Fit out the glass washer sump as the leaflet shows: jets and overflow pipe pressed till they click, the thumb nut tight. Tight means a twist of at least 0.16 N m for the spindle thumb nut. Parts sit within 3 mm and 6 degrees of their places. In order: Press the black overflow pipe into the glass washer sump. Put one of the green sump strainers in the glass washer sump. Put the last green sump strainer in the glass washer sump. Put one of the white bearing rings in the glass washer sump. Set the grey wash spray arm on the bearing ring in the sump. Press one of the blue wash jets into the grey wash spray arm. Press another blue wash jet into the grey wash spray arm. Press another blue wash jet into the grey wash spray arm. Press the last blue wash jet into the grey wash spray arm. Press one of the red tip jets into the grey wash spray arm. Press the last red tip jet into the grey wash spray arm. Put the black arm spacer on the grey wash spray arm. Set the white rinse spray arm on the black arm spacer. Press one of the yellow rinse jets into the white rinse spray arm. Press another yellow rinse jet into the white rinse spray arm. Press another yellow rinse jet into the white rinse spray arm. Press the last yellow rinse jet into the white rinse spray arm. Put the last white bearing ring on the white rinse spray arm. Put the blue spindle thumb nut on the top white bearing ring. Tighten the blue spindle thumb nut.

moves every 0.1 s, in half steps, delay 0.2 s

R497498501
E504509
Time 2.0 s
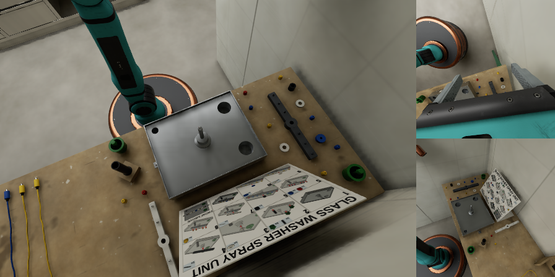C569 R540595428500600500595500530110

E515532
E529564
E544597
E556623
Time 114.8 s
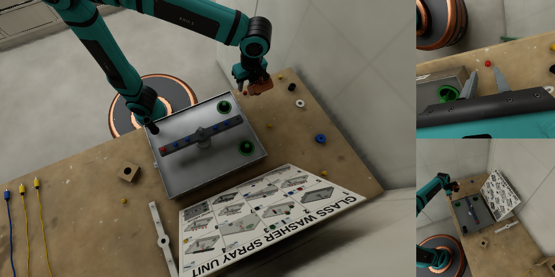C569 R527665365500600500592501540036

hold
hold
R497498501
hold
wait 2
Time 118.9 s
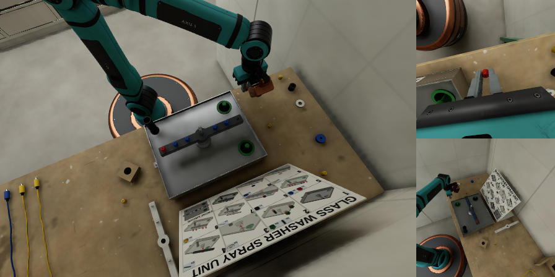C569 R528667365500600500591500541015

R474424412
R471418404
R469420398
R467426398
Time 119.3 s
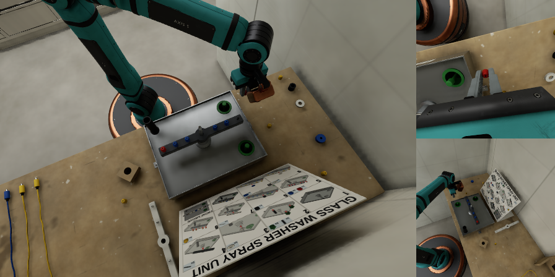C569 R525658353500600501591500541015

R467436398
R470454405
R474474416
R481494441
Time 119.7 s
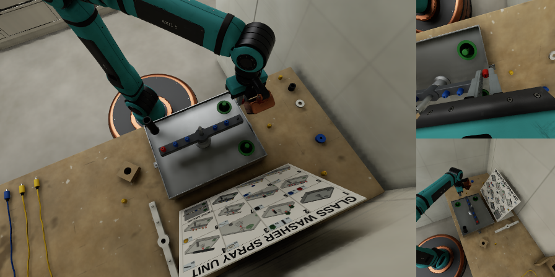C569 R520645336500600501591499541015

R486510463
R492512483
hold
hold
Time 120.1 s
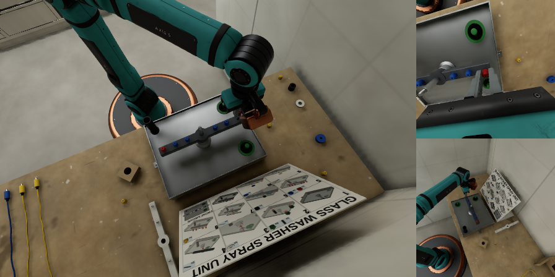C569 R517643324500600500591500541015

hold
hold
R499504502
R499510502
R499514502
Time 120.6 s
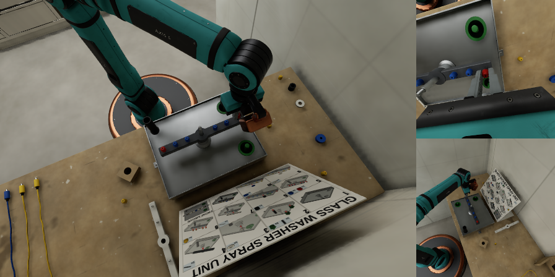C569 R516644323500600500591500541015

R497516501
R497518501
R497520501
R497526501
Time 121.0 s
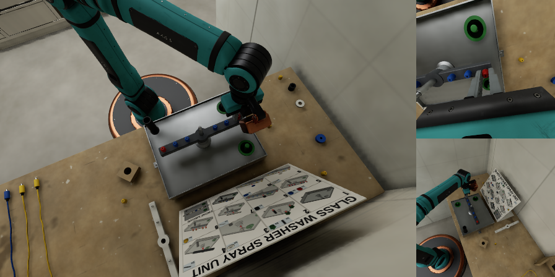C569 R517647324500600500591500541015

R497528501
R497522501
R497508501
R497492501
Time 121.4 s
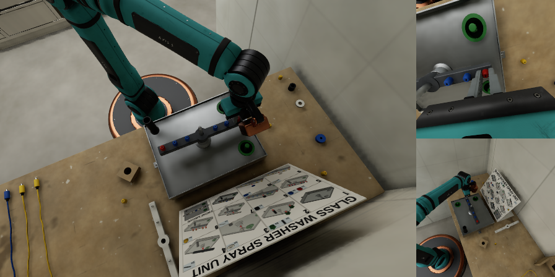C569 R517651324500600500591500541015

R497478501
R497476503
hold
hold
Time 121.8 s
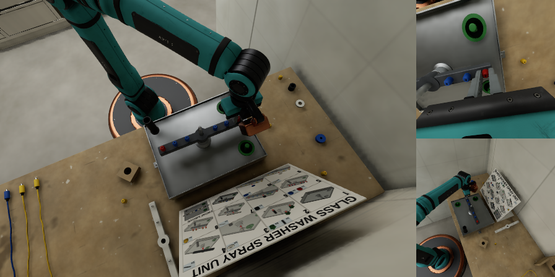C569 R516650323500600500591500541015

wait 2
R497498501
R497502501500502500514
R497502501500502500512
hold
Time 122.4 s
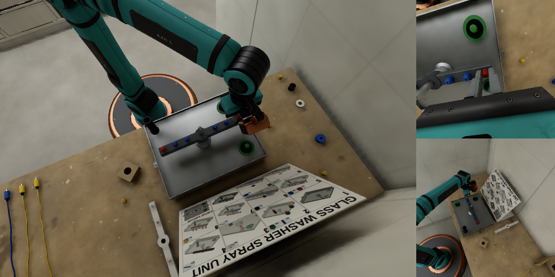C569 R516649324500600500591500541015

hold
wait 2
R499482502
R501466503
R509450510
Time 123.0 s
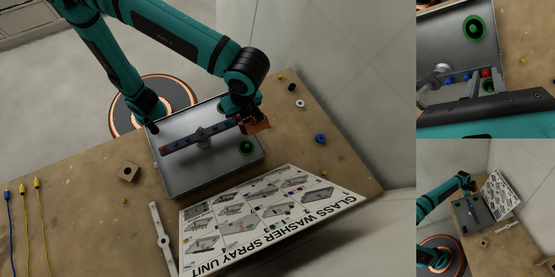C569 R516649324500600500592500540027

R520448520
R541462536
R559486550500498500519
R578510565
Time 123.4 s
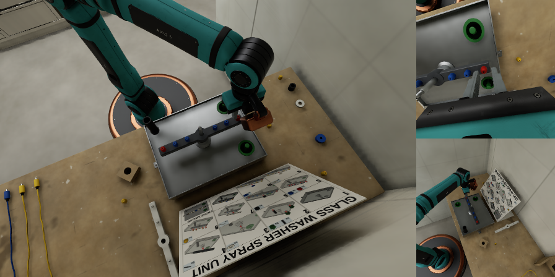C569 R518643325500600500592500540027

R590526573500500500500
R596536578
R597542581
R597546582
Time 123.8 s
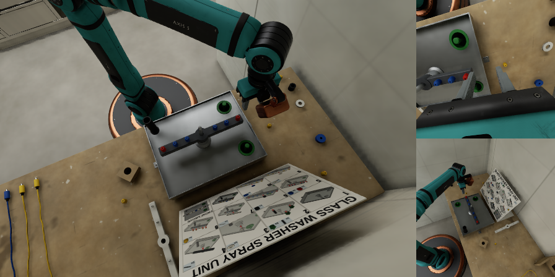C569 R530643334500600500591500541046

R597546582
R600548581
R600548581
R598548580
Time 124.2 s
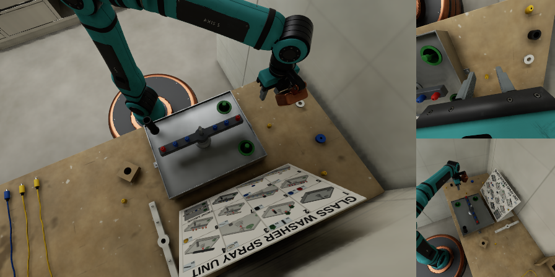C569 R547651348499600500591501540046

R596548580
R588546574
R576540564
R557532549
